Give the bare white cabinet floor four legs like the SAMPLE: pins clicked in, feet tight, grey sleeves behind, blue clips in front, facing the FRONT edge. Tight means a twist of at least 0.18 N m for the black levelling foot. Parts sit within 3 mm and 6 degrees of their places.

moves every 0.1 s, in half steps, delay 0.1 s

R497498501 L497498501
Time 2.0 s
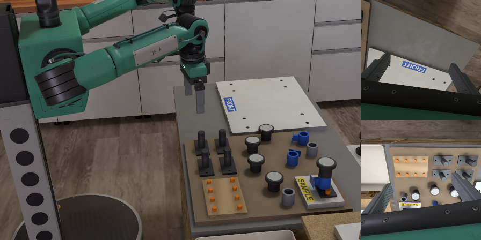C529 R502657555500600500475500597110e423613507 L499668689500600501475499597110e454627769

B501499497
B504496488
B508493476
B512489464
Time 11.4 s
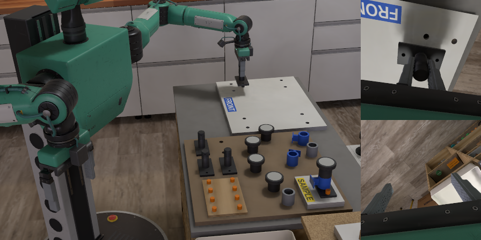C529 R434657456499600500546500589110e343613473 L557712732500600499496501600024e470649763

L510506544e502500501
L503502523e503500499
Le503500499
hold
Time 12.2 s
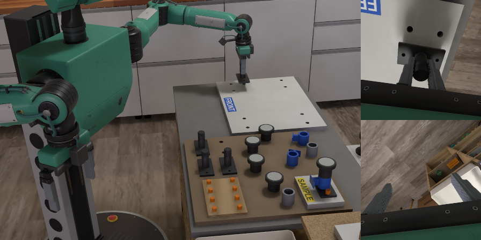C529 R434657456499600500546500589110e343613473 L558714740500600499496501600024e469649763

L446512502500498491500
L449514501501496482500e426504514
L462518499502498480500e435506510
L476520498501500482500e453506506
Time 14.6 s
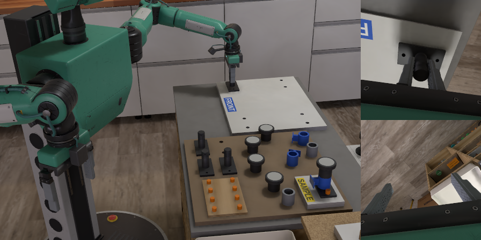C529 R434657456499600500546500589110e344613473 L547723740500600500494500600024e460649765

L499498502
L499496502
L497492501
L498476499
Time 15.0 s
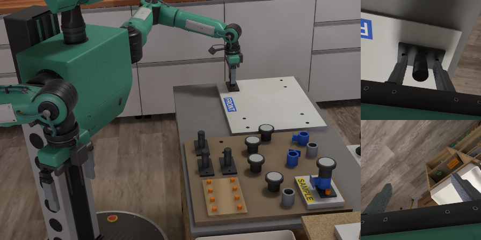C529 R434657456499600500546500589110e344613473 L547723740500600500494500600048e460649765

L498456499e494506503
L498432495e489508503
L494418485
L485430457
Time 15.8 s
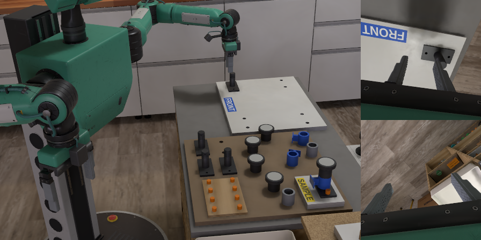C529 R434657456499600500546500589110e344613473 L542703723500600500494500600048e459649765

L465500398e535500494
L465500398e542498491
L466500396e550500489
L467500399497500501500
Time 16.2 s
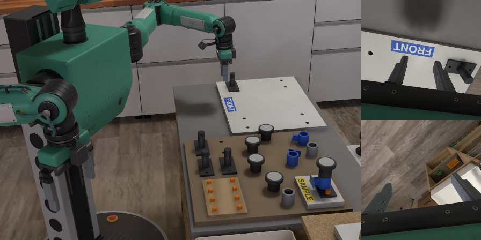C529 R434657456499600500546500589110e344613473 L535703700501600501494499600048e466649764

L467498399
L465498398499500502500
L465498398
L466500401
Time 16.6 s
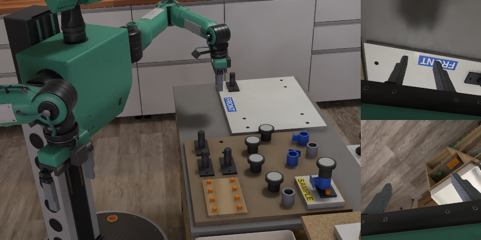C529 R434657456499600500546500589110e343613473 L528703678500600501494499600048e480649760

L466500401
L467500399
L467502399e604500428
L465504398e603496418
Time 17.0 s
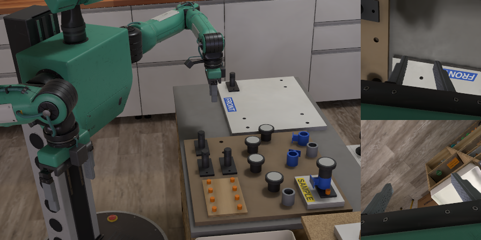C529 R434657456499600500546500589110e343613473 L521704656500600501494499600048e501650749

L464504400e600498407
L466506401499498502500e593502398
L468508402e584504394
L471508408e572504396
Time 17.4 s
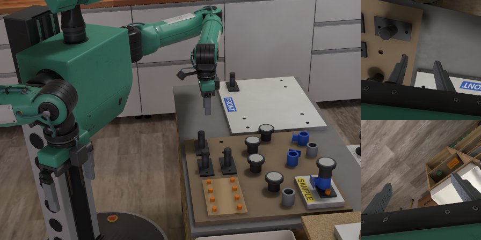C529 R434657456499600500546500589110e343613473 L514705633500600501493499600048e523649728

L473510421
L478514440
L484514459
L492508482
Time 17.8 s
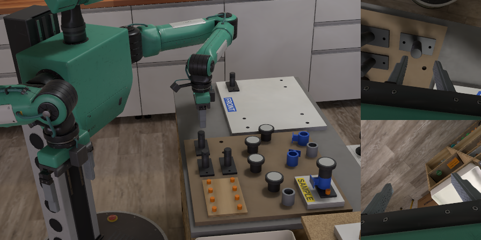C529 R434657456500600500546500589110e343613473 L509708617500600501493499600048e536651707

L497502496
hold
hold
L499520502
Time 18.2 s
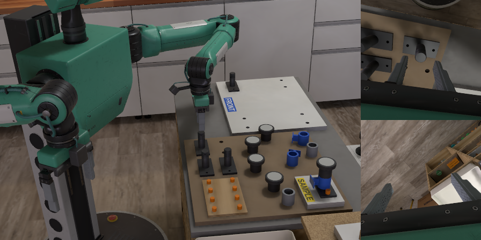C529 R434657456500600500546500589110e343614473 L508709615500600500493500600048e537652704

L499544502
L498556503
L498554503
L498542503
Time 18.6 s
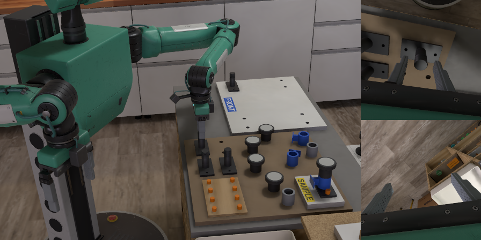C529 R434657456500600500546500589110e343614473 L508718615500600500493500600048e537656704

L497530501
L497514501
L499504502
hold
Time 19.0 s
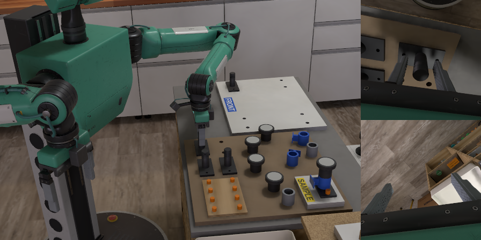C529 R434657456500600500546500589110e343614473 L508724615500600500493500600048e537660703

L499498502500502500500
Le502492497
hold
hold
L499500502500500500466
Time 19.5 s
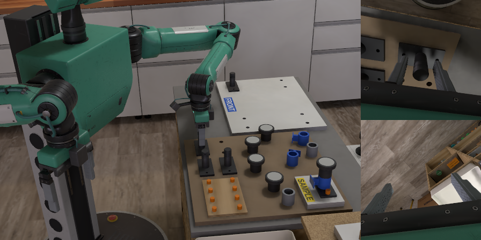C529 R434657456500600500546500589110e343613473 L508724615500600500494500600048e537659703

hold
hold
hold
L500494504498498499500
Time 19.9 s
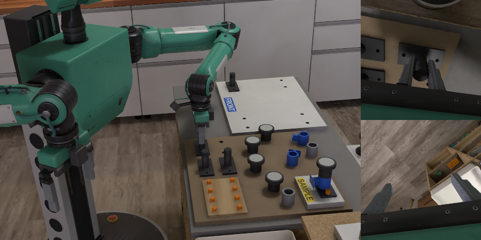C529 R434657456500600500546500589110e343613473 L508724615500600500494500600024e537659703

L502476505498496499500
L508460511500492500500
L525456537501472498500
L543464563500454500500
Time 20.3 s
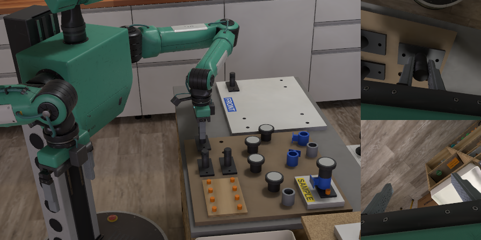C529 R434657456500600500546500589110e343613473 L510718617500600500488500599024e536657705

L554472580500444500500
L561480589500438500500
L562484590500436500500
L562488590502438501500
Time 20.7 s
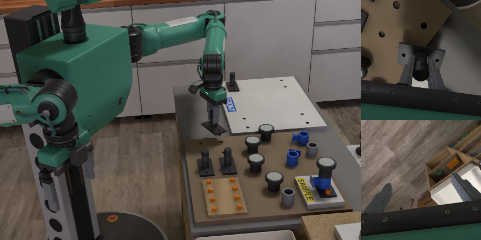C529 R434657456500600500546500589110e343614473 L522713635500600499447501585024e525653725

L563490588503438499500
L562492590503438499500
L562492590501438498500
L562494590500438500500
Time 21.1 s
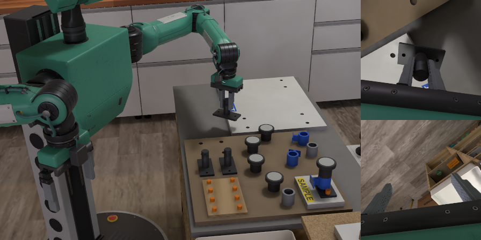C529 R434657456500600500546500589110e343613473 L536711654500600500414500551024e510651742

L562496590500438500500
L562496590501438498500
L562496590501438498500
L562498590503438499500
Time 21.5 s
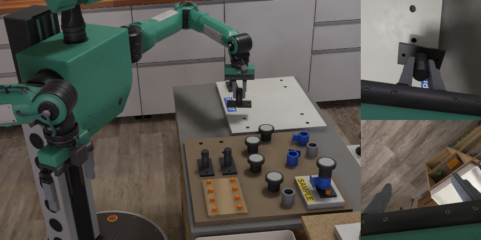C529 R434657456500600500546500589110e343613473 L549710674500600499400500506024e498650751

L562498590502438501500
L563500588500438500500
L562500590501438498500
L562500590501440498500
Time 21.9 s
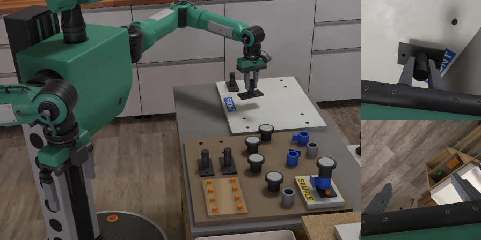C529 R434657456500600500546500589110e343613473 L563710693499600499409499459024e493649754

L562500590501438498500
L562500587503438499500
L563500588503438499500
L563502588501438498500
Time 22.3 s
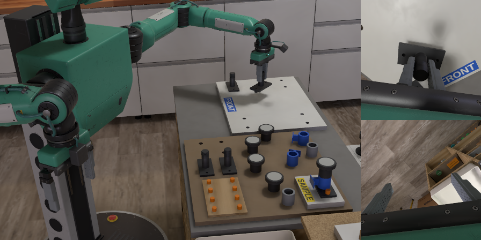C529 R434657456500600500546500589110e343613473 L577711713499600500437499422024e493649754

L562502590501438498500
L562502587501440498500
Re503500499 L558504580501444498500e537500475
L552504570503450499500
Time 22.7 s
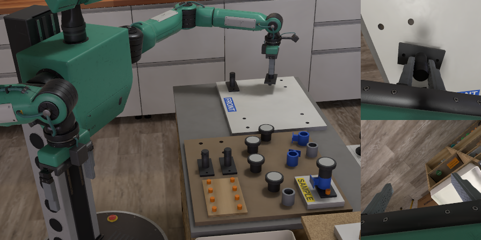C529 R434657456500600500546500589110e343613473 L590712732499600499479499402024e498650751

L543502558503458499500
L526506540503470499500
L513502518501486498500
hold
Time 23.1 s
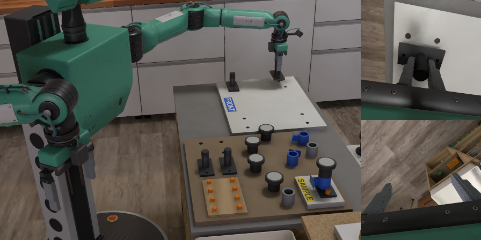C529 R434657456499600500546500589110e343614472 L598713743500600500506500400024e505650746

hold
L498498499
L501500498501500498500
L517510498500500491500
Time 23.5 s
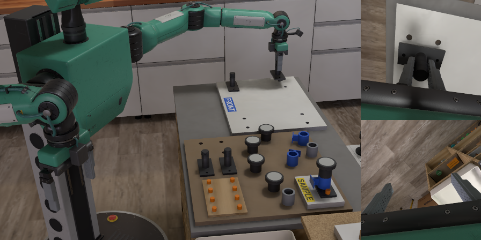C529 R434657456499600500546500589110e343614472 L599713743500600500507500400024e505650746

L531522497501502482500
L525526496502502480500
L510524499501500482500
L500518500500500488500
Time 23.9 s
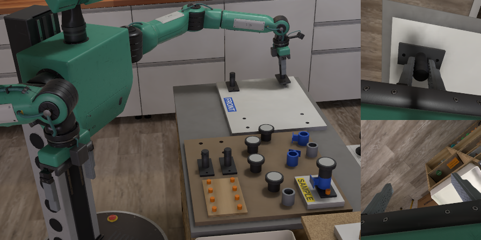C529 R434657456499600500546500589110e343614472 L604719743511599501506500400024e506651746

L498512499
L501506498
L502504497
L500504500
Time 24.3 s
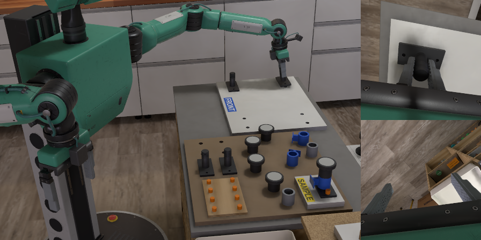C529 R434657456500600500546500589110e343614472 L604721743515599501506500400024e504651747

L500504504
L496504503
L494504499501500503500
L495504497500500504500
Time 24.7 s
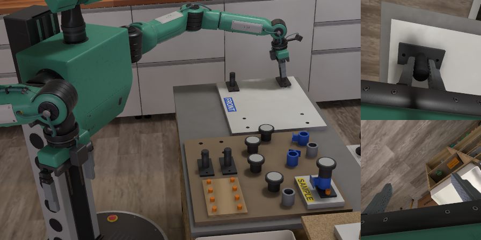C529 R434657456499600500546500589110e343614472 L604721743515599501506500400024e504652747

L497502498500500509500
L498500499499500513500
L500500500499500518500
L503502499497500517500
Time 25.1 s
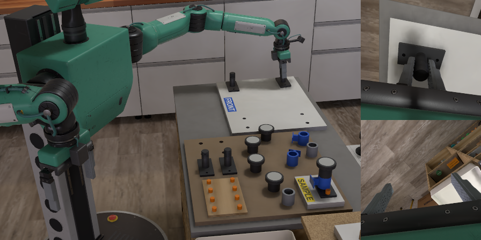C529 R434657456499600500546500589110e343614473 L605722743508600501506500400024e507652744

L504504500499500513500
L503502499
hold
hold
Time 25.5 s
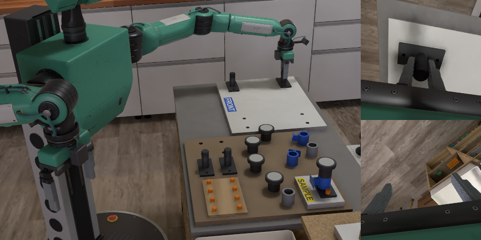C529 R434657456500600500546500589110e343614472 L605723743500600500506500400024e513653739

L497500501500500500524
L497498501
hold
L498490499
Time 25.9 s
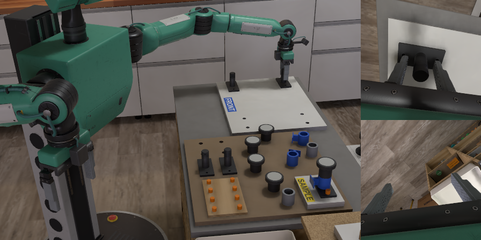C529 R434657456499600500546500589110e343614472 L605723743500600500506500400048e513653739

L498474499
L498456499
L496432495
L492416486
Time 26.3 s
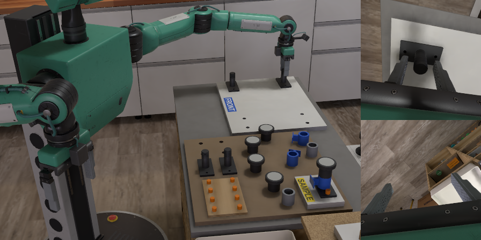C529 R434657456499600500546500589110e343614472 L605717743500600500506500400048e513652740

L481418464
L468436439
L459464418
L453486408
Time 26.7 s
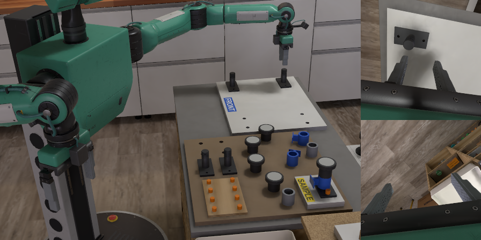C529 R434657456499600500546500589110e343614472 L601701733501600500506500400048e508649743

L451498404
L449500403
L450500401
L451500404
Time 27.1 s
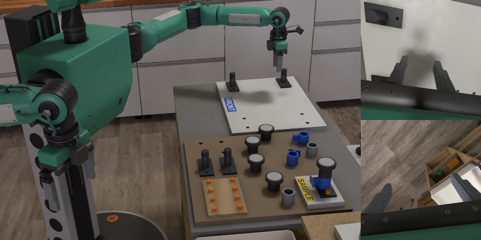C529 R434657456499600500546500589110e343614472 L591700712501600501506501400048e504649747

L451502404
L449502403e514496492
L451500402e517494486
Re503496499 L451498402e521496482
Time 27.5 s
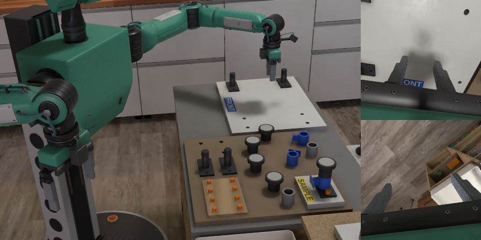C529 R434657456499600500546500589110e343613472 L580701691501600501506501400048e504649746

L451498404e527500481
Re503498502 L451498404e530498475
L451498404
L451498407499500502500
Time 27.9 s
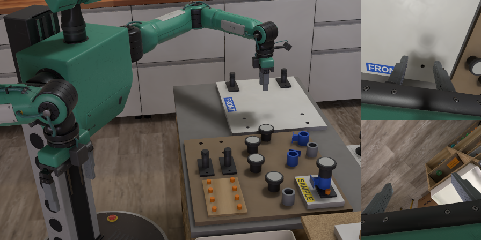C529 R434657456499600500546500589110e343613472 L570701670501600501506501400048e509648742

L451500407
L451500404
L451500404497500501500
Re503500499 L451502407e546494446
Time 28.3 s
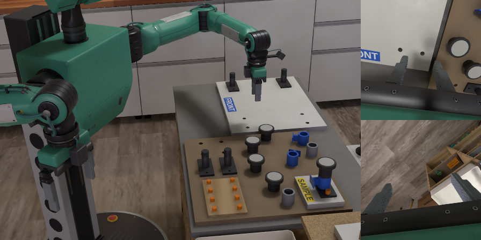C529 R434657456499600500546500589110e343613473 L560701649501600501506501400048e518648734

L451502407
L452500405
L451504407
L451504407
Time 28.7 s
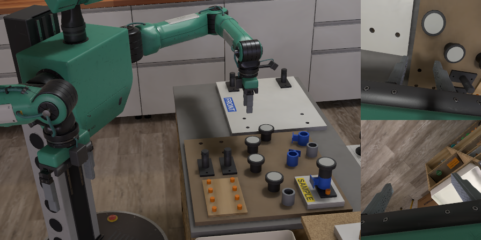C529 R434657456499600500546500589110e343614473 L550702628501600500506500400048e528648721

L451506407e543500414
L451508407e540500408
L453508408499500502500e535502408
L453510408e530506405
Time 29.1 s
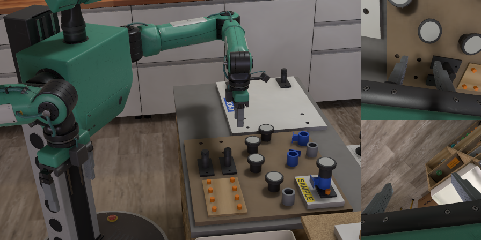C529 R434657456499600500546500589110e343613472 L539703607501600500506500400048e538648703

L455512416e524506408
L460516428e518506418
L471516445e511510440
L481518464
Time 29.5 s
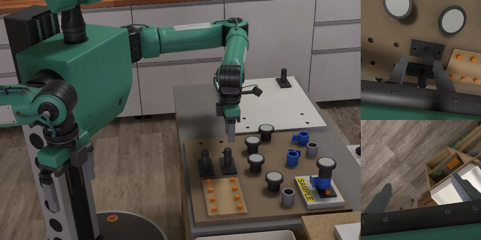C529 R434657456500600500546500589110e343614473 L531707589500600500506500400048e543649683

L492510486
L497502498
hold
hold
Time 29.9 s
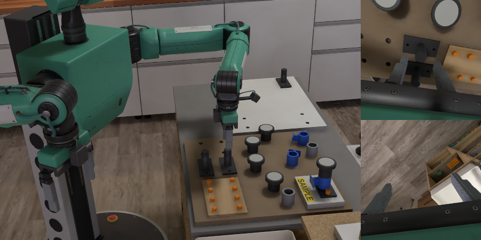C529 R434657456500600500546500589110e343614473 L529709585500600500506500400048e544651677

L502520501
L503542502
L501554503
L501552503
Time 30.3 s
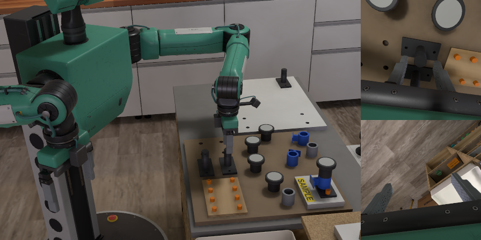C529 R434657456500600500546500589110e343614473 L529715585500600500506500400048e544653677

L499542502
L499528502
L499514502
L499504502
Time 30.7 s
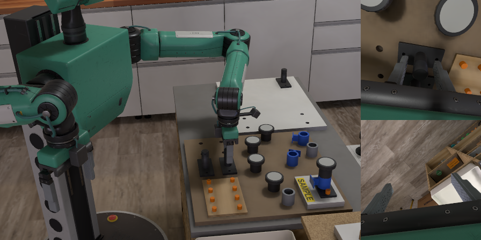C529 R434657456500600500546500589110e343614473 L529723585500600500506500400048e544658677

hold
hold
L499498502500500500466
hold
hold
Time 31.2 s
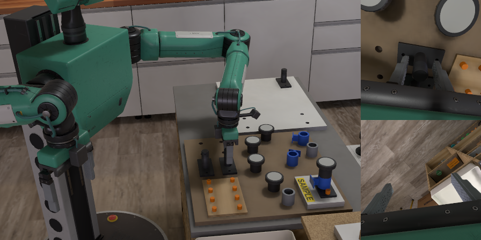C529 R434657456500600500546500589110e343614473 L529724585500600500506500400034e544658677

hold
hold
hold
L499486502
L501464503
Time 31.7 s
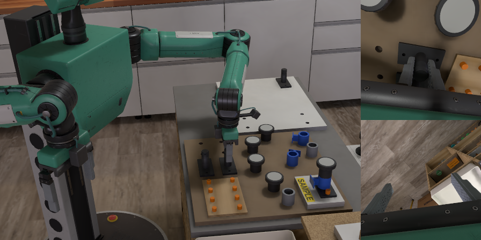C529 R434657456500600500546500589110e343614473 L529723585500600500506500400024e544658677

L503438506
L509418512e500458512
L523412524e500452525
L540416543
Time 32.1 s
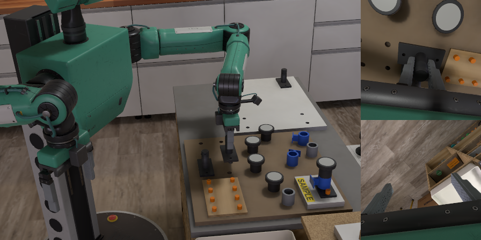C529 R434657456500600500546500589110e343614473 L531709586500600500506500400024e544652678

L556440561
L570468571
L575492579
L577498579
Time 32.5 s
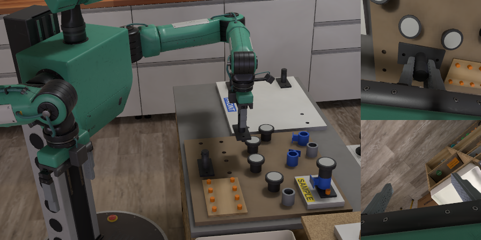C529 R434657456500600500546500589110e343614473 L544698600500600500506500400024e541646691

L577500579
L577500579e479498555
L577500579501500498500e479498550
L577498579e479500546
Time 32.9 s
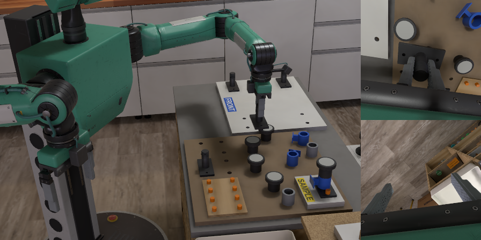C529 R434657456500600500546500589110e343614473 L561699617499600500506500400024e536647706

L577502579e482500536
L579504580
L577506579
L575510579
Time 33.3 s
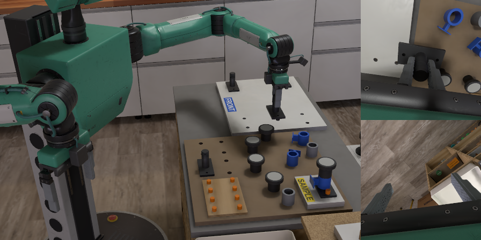C529 R434657456500600500546500589110e343614473 L578700634499600500506500400024e532647714

L575516579
L576522577
L570528571
L561536564
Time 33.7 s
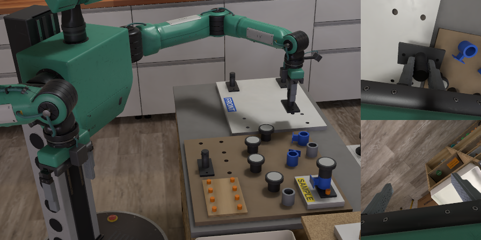C529 R434657456500600500546500589110e343614473 L595704651499600500506500400024e530649718

L546538549
L529536530
L513526514
hold
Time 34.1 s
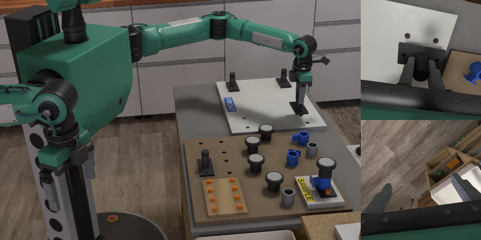C529 R434657456499600500546500589110e343614473 L604712660499600500506500400024e530652717

L497500501
hold
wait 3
L498496499
hold
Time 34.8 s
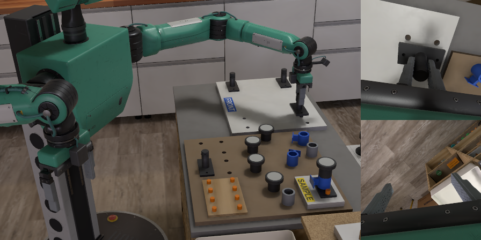C529 R434657456499600500546500589110e343614473 L604713660499600500506500400024e530652717

hold
L497498501
hold
L500500500499500497500
L515512502501500489500
L528524504501500482500e501500498
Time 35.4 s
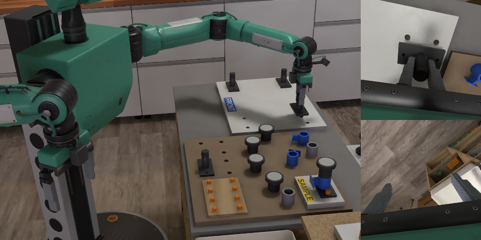C529 R434657456499600500546500589110e343614473 L604713660500600500506500400024e530652718

L521528503500500479500
L509524500501500482500
L502520501501500489500
L501512503
